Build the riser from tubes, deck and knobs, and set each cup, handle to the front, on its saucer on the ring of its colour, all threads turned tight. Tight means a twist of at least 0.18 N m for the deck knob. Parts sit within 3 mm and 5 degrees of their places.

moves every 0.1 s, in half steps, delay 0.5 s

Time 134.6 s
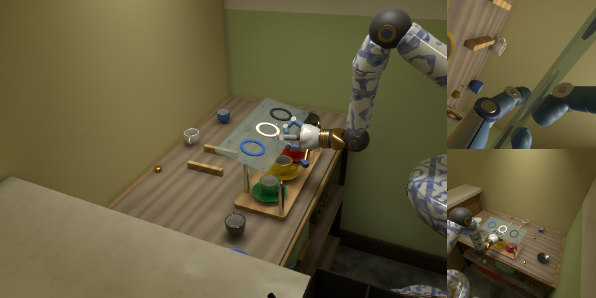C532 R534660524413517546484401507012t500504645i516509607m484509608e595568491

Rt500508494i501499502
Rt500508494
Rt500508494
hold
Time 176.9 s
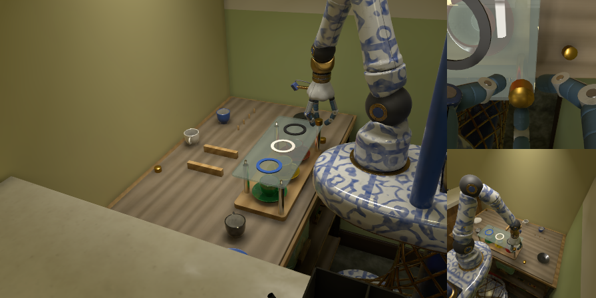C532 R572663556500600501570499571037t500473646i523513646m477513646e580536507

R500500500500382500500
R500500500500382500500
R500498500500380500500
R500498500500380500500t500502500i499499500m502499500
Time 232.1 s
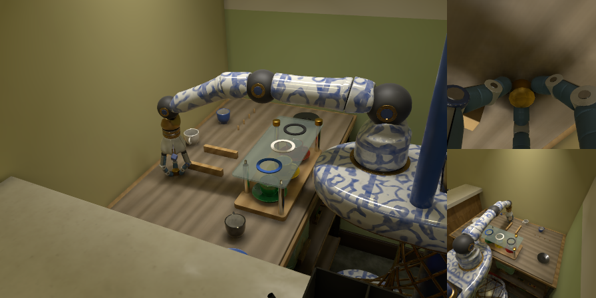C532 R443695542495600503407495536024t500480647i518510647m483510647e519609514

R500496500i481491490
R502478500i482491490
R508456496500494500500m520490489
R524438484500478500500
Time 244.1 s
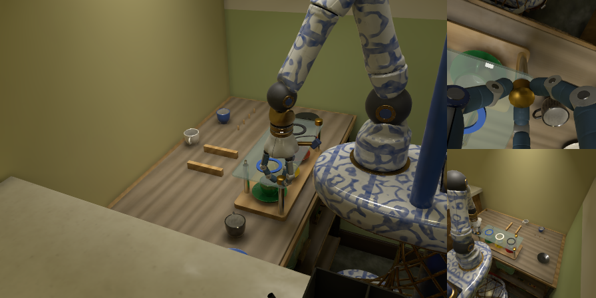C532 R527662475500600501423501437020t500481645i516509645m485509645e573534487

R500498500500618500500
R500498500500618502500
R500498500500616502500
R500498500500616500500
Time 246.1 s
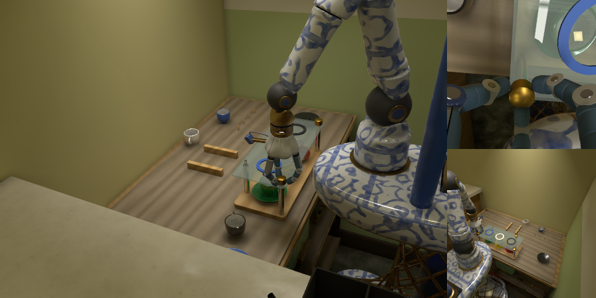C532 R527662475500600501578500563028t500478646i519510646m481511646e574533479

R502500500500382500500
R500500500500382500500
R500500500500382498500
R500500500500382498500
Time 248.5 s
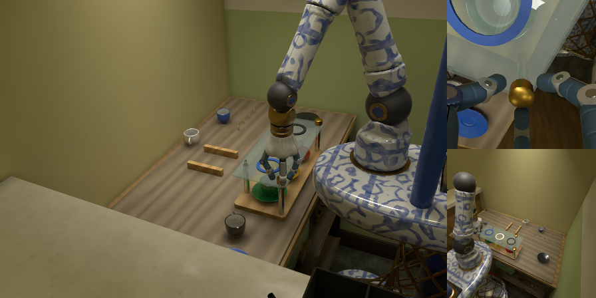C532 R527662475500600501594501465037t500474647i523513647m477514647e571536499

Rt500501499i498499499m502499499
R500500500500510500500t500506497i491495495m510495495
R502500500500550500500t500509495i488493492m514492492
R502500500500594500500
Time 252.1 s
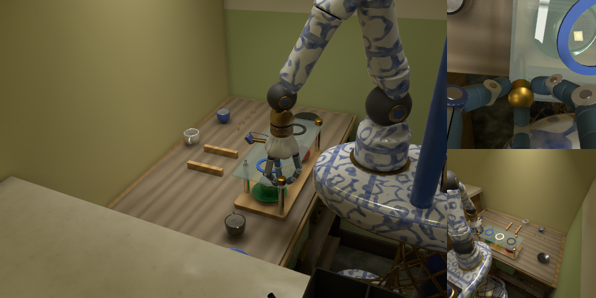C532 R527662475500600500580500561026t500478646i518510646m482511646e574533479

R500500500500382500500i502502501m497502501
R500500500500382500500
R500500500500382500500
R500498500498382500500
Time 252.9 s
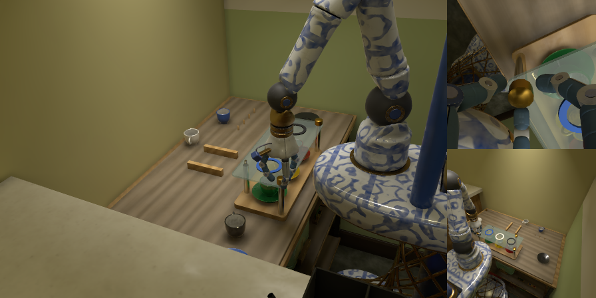C532 R527663475499600501467499594037t500474647i523513646m477513647e573533481

R500500500500382500500
R500500498500384500500
R500500500500382500500
R500500500500382500500
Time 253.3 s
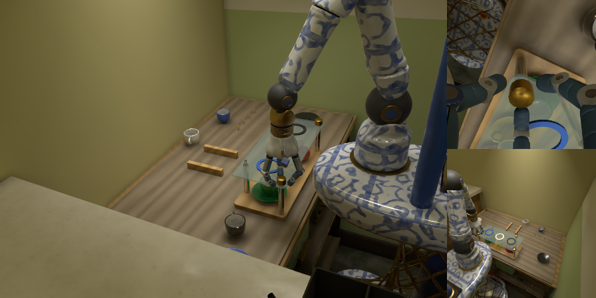C532 R527663475500600500406500534037t500474647i523513647m477514647e573534485

R500498500500382500500
R500498500500382500500
R500500500500382500500
R500500500500382500500
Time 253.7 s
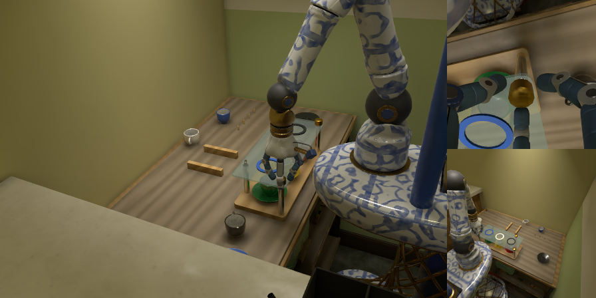C532 R527663475500600501415500448037t500474647i523513647m477514647e573534487

R500500500500384500500
R502500500500382500500
R502500500500382500500
R500498500500382500500
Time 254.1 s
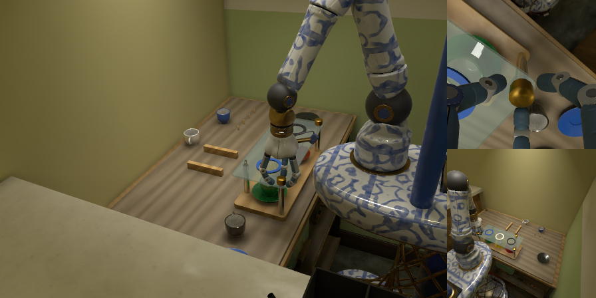C532 R527663475500600500487500401037t500474647i523513647m477514647e572534490

R500498500500382500500t500503500i498499500m502498500e494510540
R500500500500384500500t500509500i493496500m507496500
R500500500500392502500t500504500i497498500m503498500
R500500500500432502500t500505498i493496497m507496497
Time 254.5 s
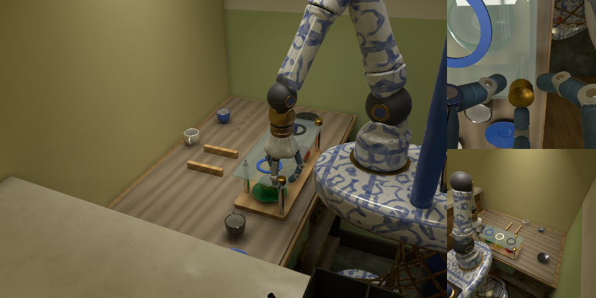C532 R527663475500600500569500427037t500474647i523513647m477514647e572535496

R500500500500476500500t500503500i498499500m502499500
Rt500505500i496498500m504498500
Rt500502499i498499499m502499499
R502500500500508500500t500507496i490494495m510494495
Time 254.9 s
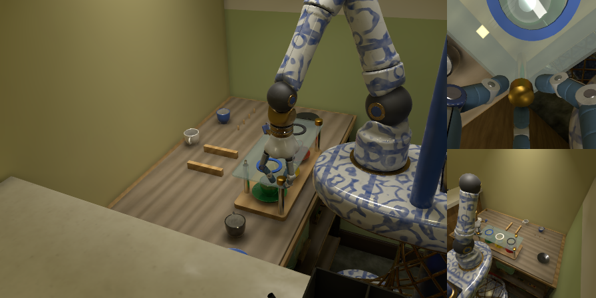C532 R527662475499600501600500505027t500480647i519511647m481511647e570538504

R502500500500550500500t500512493i484491490m517490490
R500500500500594500500t500514493i483491490m517490490
R500498500500614500500i484492491
R500498502500616500500t500513494
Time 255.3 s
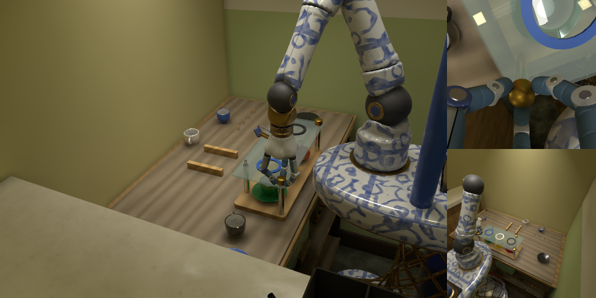C532 R527663475499600501599500516023t500481647i518510647m483510647e570538506

R500498502500616500500m515490492
R500498500500618500500m515490491
R500498500500618500500
R502498500500616500500
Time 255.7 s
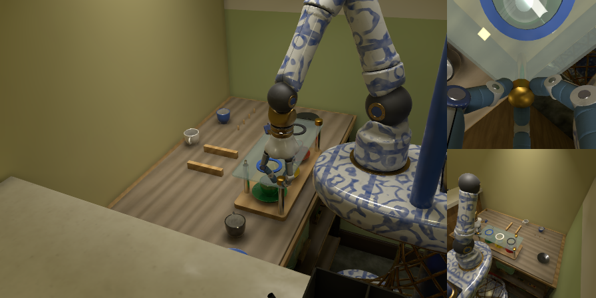C532 R527663475500600501591501459020t500482646i516508645m485509645e571536499

R502498500500616500500
R500498500500618500500
R500498502500618500500
R502498500500616500500
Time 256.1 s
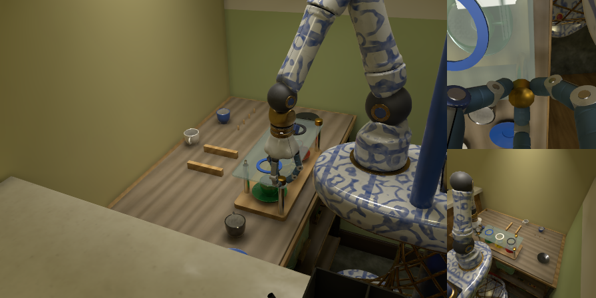C532 R527663475499600500526500403020t500482646i516509645m485509645e572535493

R502498500500616500500
R500498500500618498500
R500498500500618500500
R500498500500618500500
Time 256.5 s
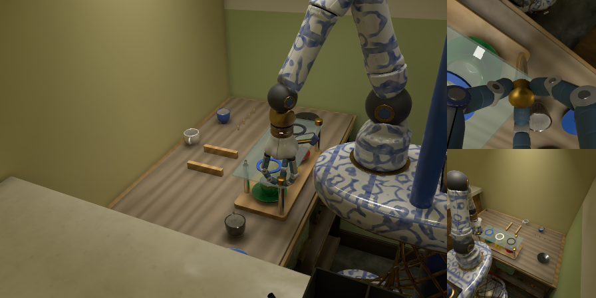C532 R527663475499600501442500419020t500482646i516509645m485509645e572534488

R500498500498618500500
R500498500498616500500
R500498500500616500500
R500498500500618500500
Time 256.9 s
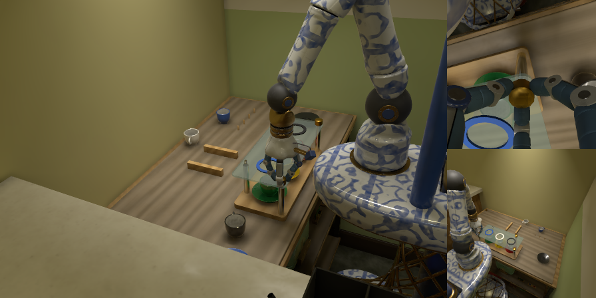C532 R527663475500600501400500493020t500482646i516509645m485509645e573534485

R500498500500618502500
R500498500500618502500
R500498500500618500500i484493492m514489491
R500498500500616500500t500509496i488495494m511492494
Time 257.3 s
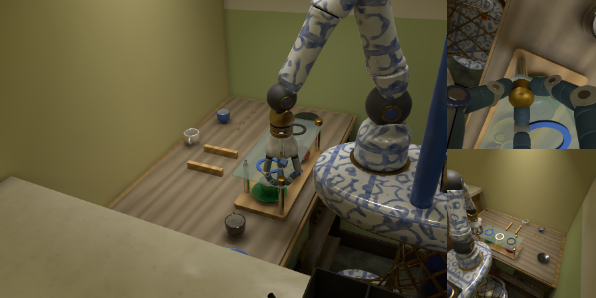C532 R527663475500600500431500573020t500482646i516509645m485509645e573534483

R500498500500616500500t500503498i496498498m504497498
R500498500500610500500t500499500i501500500m500501500
R500498500500568500500t500499500i501500500m499501500
R500498500500524500500t500498500i502501500m499501500
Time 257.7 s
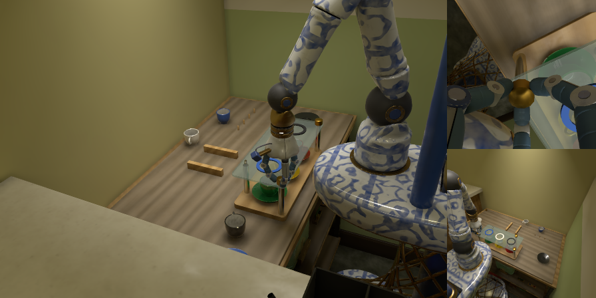C532 R527663475500600500514500599020t500482646i516509645m485509645e573533481

Rt500498500m498500500
Rt500498500i502501500
R500500500500490500500m498500500
R500500500500450500500t500496500i503502500m497502500
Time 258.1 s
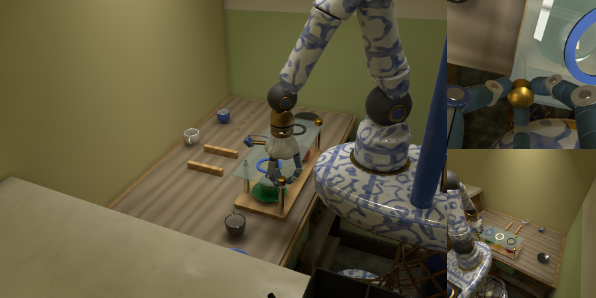C532 R527663475500600500576500565024t500480646i518509645m483511646e573533479

R500500500500406500500i503503501m496502501
R500500500500384500500t500496501
R500500502500382500500i502502501
R500498502500382500500
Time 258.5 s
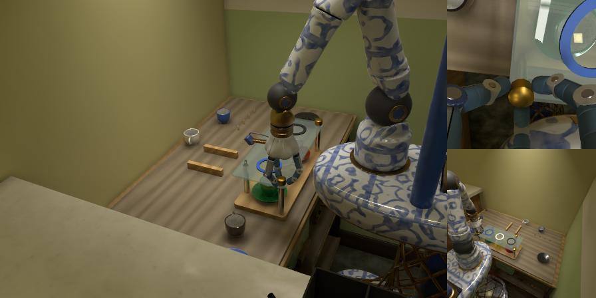C532 R527663475500600500576500566028t500478646i519510645m481511646e574533479

R500498500500380500500m499501500
R500500500500380500500
R500500500500380500500
R500500500500382500500
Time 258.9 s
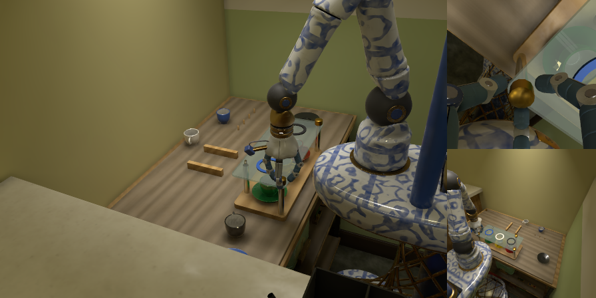C532 R527663475500600500507500600036t500474647i522513646m478513647e573533481

R500500500500382500500
R500500500500382500500e498502520
R500498500500382500500
R500498500500382500500
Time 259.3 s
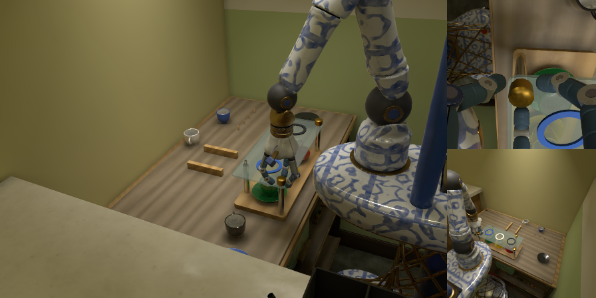C532 R527663475500600501426499567037t500473647i523513646m477514647e573533483

R500500500500382500500
R500500500500380498500
R500500500500382498500
R500500500500382500500
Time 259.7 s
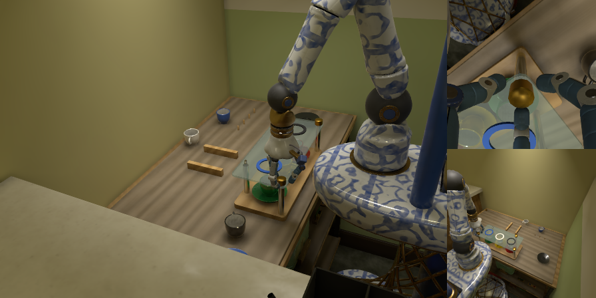C532 R527663475499600501401499484037t500473647i523513646m477514647e573534486

R500500500500382500500
R500500500500380500500
R500500500500380500500
R502498500500382500500
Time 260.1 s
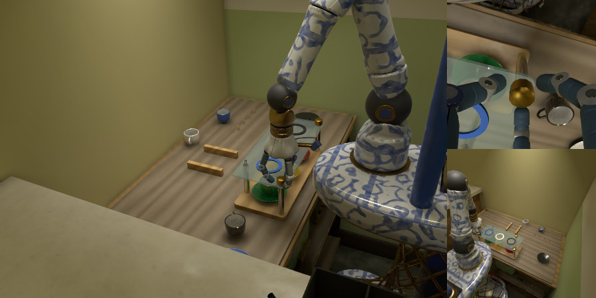C532 R527663475500600500451500413037t500473647i523513646m477514647e572534489

R502498500500382500500t500504500i498499500m502498500
R500500500500380500500t500510500i493496500m507496500
R500500500500390500500t500504499i497499499m503498499
R500500500498432500500t500511495i486492494m514492494
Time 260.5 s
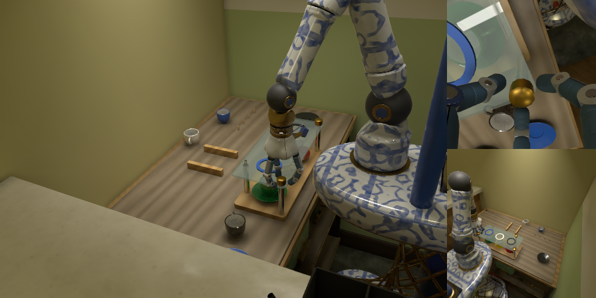C532 R527663475500600501538501407037t500473647i523513646m477514647e571535494

R500500500498476500500t500501499i498499500m503498500
Rt500499500i502501501m499501501
Rt500509496i490494495m510494495
R500500500500508500500t500518491i479488487m521488487
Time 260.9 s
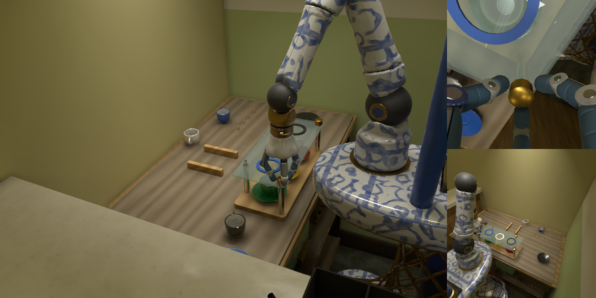C532 R527663475500600501595500469027t500479647i519511646m481511647e571536500

R500500500500548500500t500511495i487492493m513492493
R500498500500590500500t500512495i486492492m514492492
R502498500502608500500t500513494i483490490m517490490
R500498500502612500500t500516492i480489488m520489488
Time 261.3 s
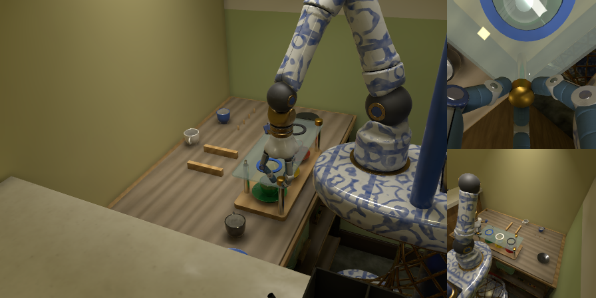C532 R527663475500600500598500480024t500480646i517510646m483510646e570537502

R500498500500614500500t500519490i477487485m523487485
R500498500500612500500t500521489i474486483m525486483
R502498500500612500500t500522488i473485481m526485481
R502496500500612500500
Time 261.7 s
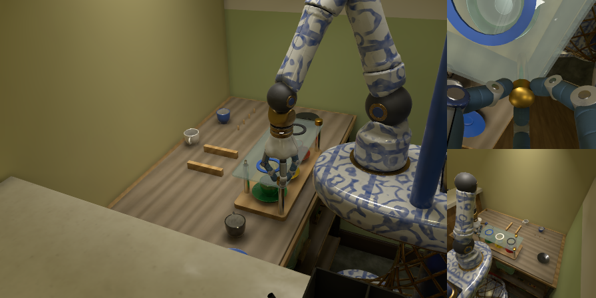C532 R527663475500600501573501431020t500482645i516509645m484509645e571536496

R500496500500612498500t500521488
R500496500500612498500
R500496500500612500500
R500496500500612502500
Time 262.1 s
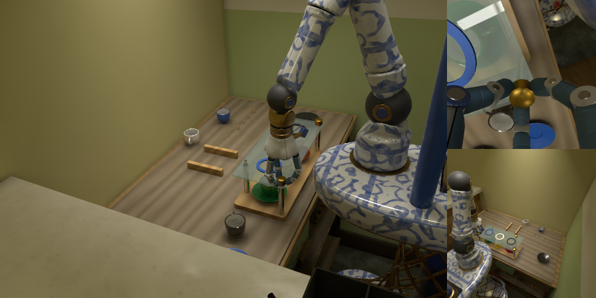C532 R527663475499600501496501400019t500483645i516509645m485509645e572534491

R500496500500612500500
R500496500500614500500
R500496500500612500500
R500496500500612502500
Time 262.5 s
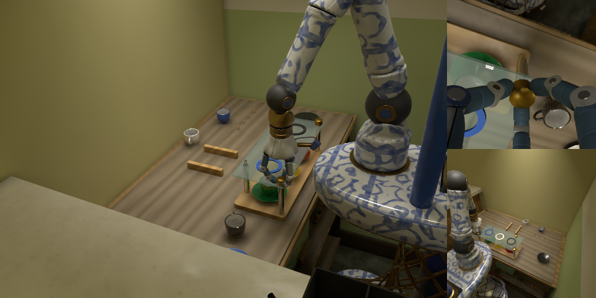C532 R527663475500600501423501437019t500483645i516509645m485509645e572534487

R498496500500612502500
R498496500500608500500
R498496500500588500500
R498496500500566502500
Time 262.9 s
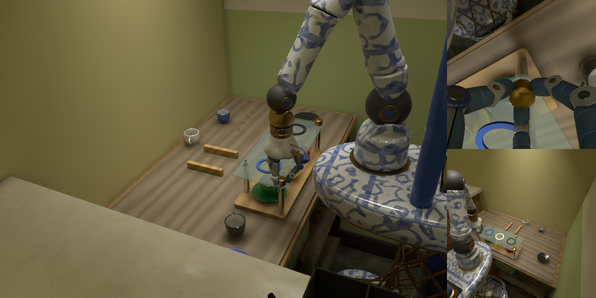C532 R527663475500600500401500516019t500483645i516509645m485509645e572534484

R498496500500554502500
R498496500500552500500
R498496500500554500500i472487481m524484481
R498496502500552500500
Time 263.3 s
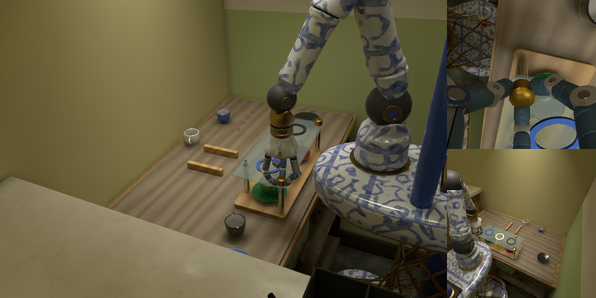C532 R527663475500600500441500580019t500482645i516508645m486509645e573534482

R498496502500538502500
R498496502502524502500i471489481m523481481
R500496500502518500500i471491482m523480481
R500496500500518500500
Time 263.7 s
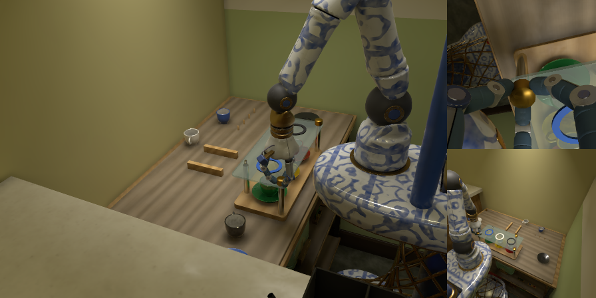C532 R527663475500600500478500597019t500482645i517507645m486510645e573534481

R500496502500518500500i470493482m521478481
R500496502500518500500
R500496502500518500500i470494482m521477481
R500496502500518500500
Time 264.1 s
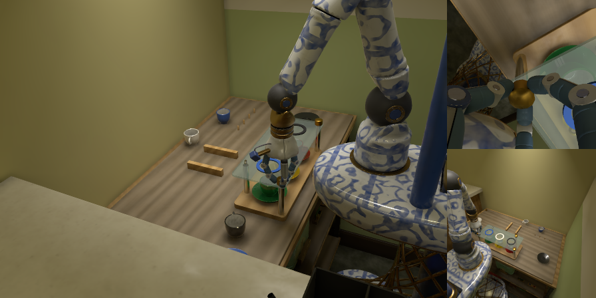C532 R527663475500600500500500600019t500483645i517505645m487512645e573534481

R500496500500518500500t501521488i470495482m521476480
R500500500500494500500
Rt501521488i469496482m521475480
hold
